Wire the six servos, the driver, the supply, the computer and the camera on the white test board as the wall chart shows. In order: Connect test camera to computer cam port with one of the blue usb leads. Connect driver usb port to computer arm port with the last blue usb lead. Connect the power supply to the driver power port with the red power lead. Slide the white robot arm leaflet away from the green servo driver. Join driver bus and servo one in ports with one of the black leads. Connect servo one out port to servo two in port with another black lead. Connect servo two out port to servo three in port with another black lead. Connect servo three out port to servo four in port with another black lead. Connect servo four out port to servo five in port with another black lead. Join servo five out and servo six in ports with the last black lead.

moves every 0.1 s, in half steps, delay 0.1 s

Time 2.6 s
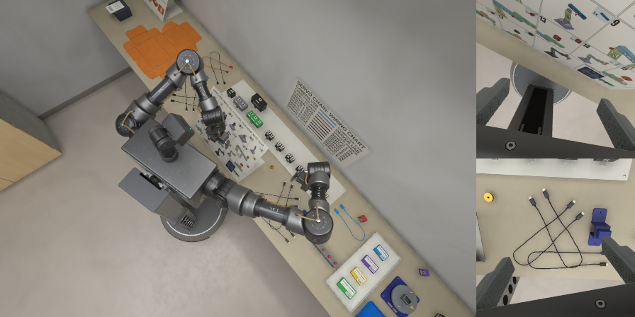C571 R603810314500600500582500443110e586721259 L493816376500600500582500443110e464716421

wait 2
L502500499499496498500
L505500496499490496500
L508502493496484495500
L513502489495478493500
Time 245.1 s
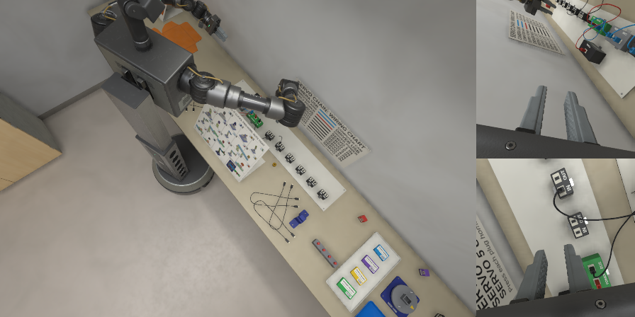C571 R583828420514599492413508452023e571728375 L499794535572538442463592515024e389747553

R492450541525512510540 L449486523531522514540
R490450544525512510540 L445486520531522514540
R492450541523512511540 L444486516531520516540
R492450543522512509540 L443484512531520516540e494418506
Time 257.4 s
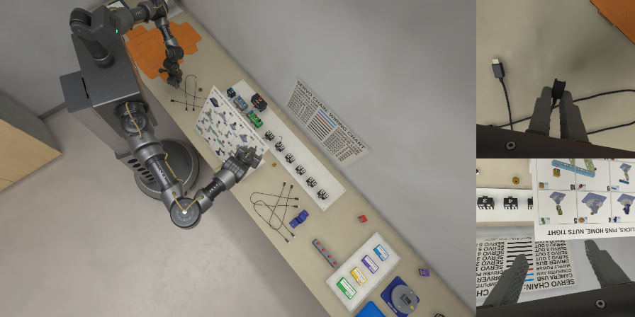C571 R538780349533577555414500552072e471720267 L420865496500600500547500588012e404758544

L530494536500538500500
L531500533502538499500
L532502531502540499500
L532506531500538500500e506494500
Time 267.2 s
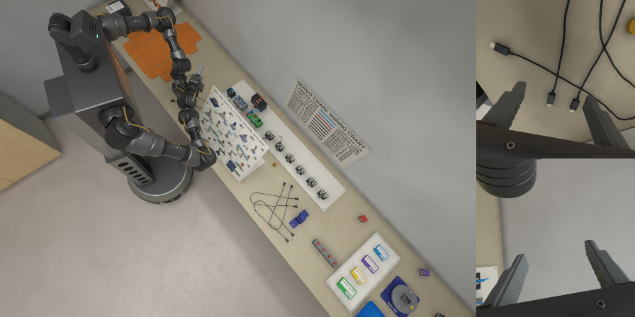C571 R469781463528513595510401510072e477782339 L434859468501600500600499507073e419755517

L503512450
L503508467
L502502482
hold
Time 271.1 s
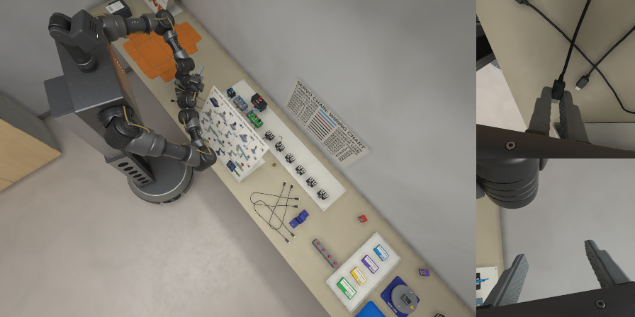C571 R469781463528513595510401510072e477782339 L437858459494597477595513529012e415757520

L506450511472472512500
L506450511474472511500
L505452513474472511500
L505452513474474511500
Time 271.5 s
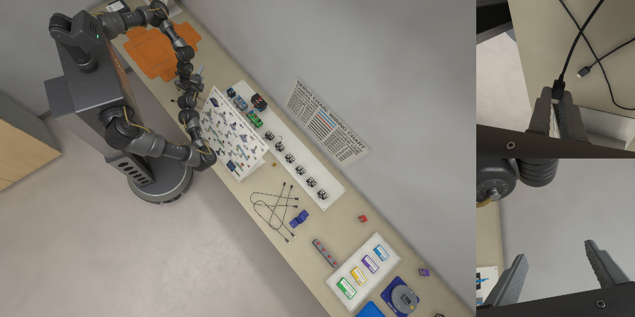C571 R469781463528513595510401510072e477782339 L438848462493590458586527543012e407753530

L507454512473474514500
L509454512473474514500
L507456512475474513500
L505456513475474513500
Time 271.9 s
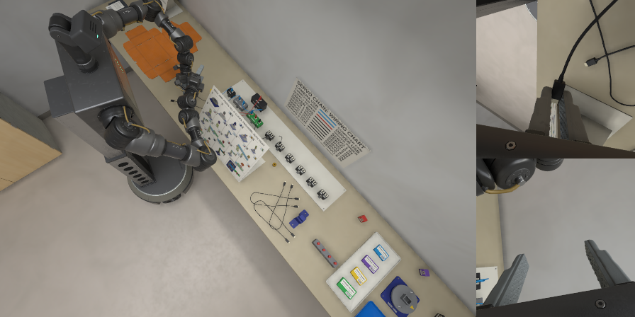C571 R469781463528513595510401510072e477782339 L440838464495580441574543552012e399751536

L507456512475472513500
L507458514473472514500
R500500500500500500460 L507460512475474513500
R500500500500500500460 L507462512475474513500
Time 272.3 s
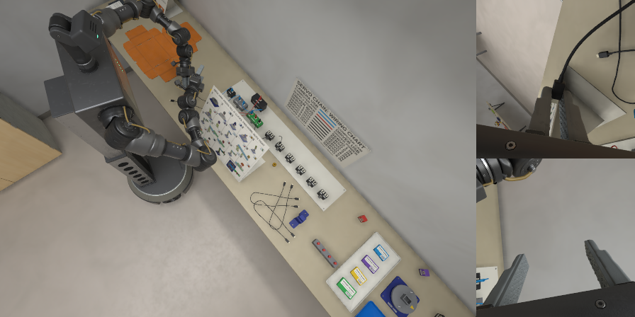C571 R469781463528513595510401510072e477782339 L441829467501569427559558556012e390750541

R500500500500500500460 L509462512475474513500
R499500498500500500469 L507464514473474514500
R496502499 L508464516473472514500
R482512504 L508468516475472513500
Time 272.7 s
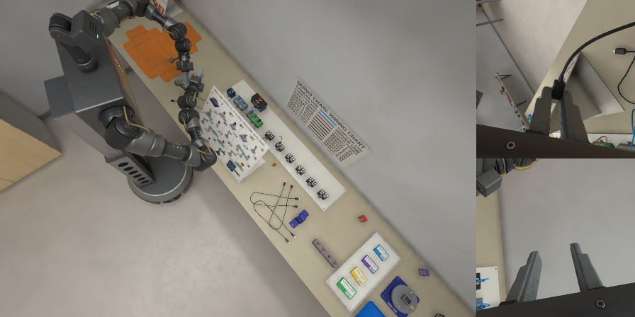C571 R469781463528513595510401510031e477782339 L443821470509555417543573553012e382751544

R464528511501500502500 L507468514475474513500
R440544515 L507470514475474513500
R424556519501500502500 L508472516472472512500
R415560518 L506474517472472512500
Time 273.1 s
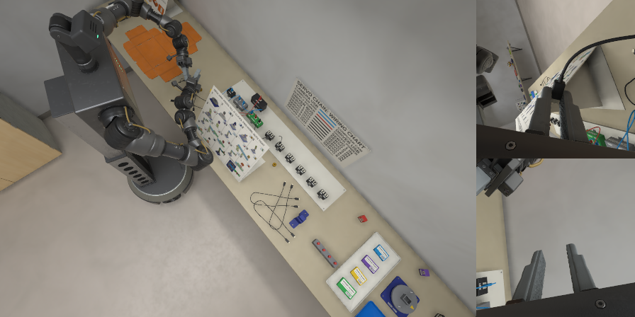C571 R463786465528513595511401510028e471789341 L444815473520542411525585546012e373754546

R418558515 L506476517474474511500
R433550520499500498500e437540527 L508478516474474511500
R456538526e458522532 L510480516474472511500
R484522531 L510482516474472511500
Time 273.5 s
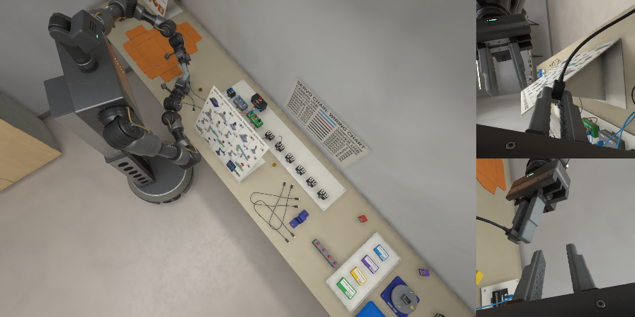C571 R447798469528513595511401510028e456800347 L446810477535527410510594533012e364757546

R499512528 L511484517474472511500
R504502518499500498500 L511484519474472510500
R502500506 L511486519474472510500
L509486520474472510500
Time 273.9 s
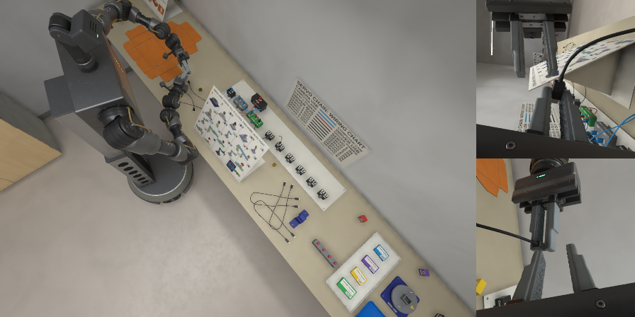C571 R445801474528513595510401510028e454801352 L448807480550515415498599516012e355761545

L509488520476472509500
L509490518479474506500
L508494516481478505500
L507496512486484503500
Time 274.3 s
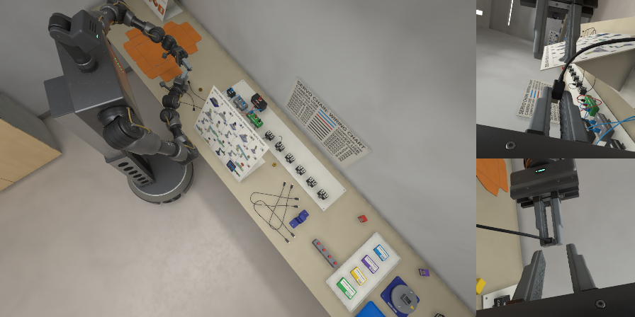C571 R445801474528513595510401511028e454801352 L450804484565505424491600498012e347766542

L505496509490490502500
hold
L500500500498498501500
hold
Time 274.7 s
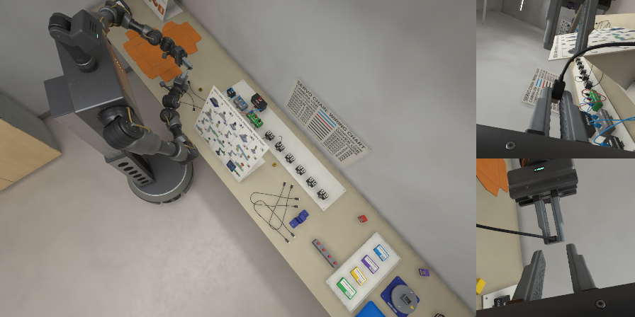C571 R445801474528513595510401511028e454801352 L451803486571500429489599489012e345768541

L500500500
hold
hold
hold
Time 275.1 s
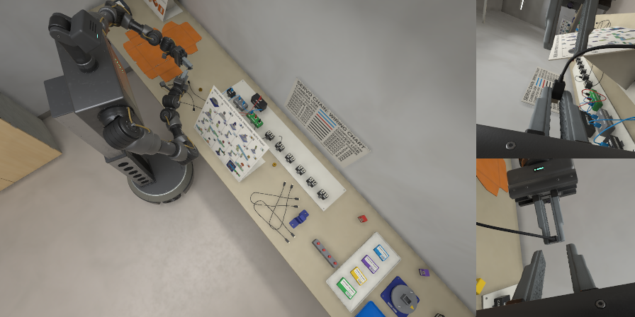C571 R445801474528513595510401511028e454801352 L451803487571500429489599489012e345768541

L501500496
hold
hold
hold
